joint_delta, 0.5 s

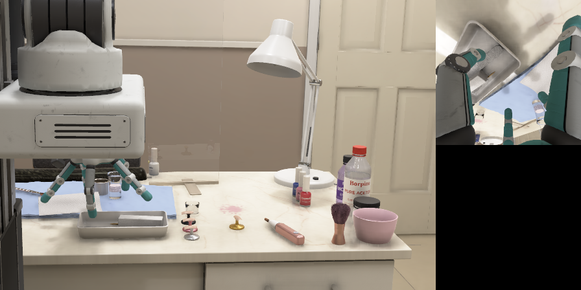R joints -91 46 116 -32 11 43, 73 477 63, 10 14 -99, 18 97 15, 129, tips 0 -74 147, 113 -36 129, 42 58 147, -42 58 147, -113 -36 129. Torso joints 764. Camera 158 -1004 504, 11 97 -21, 99 -11 3

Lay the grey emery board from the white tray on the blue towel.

R506488528639521345466t500513500i500500500m487483500r513483500l500500500
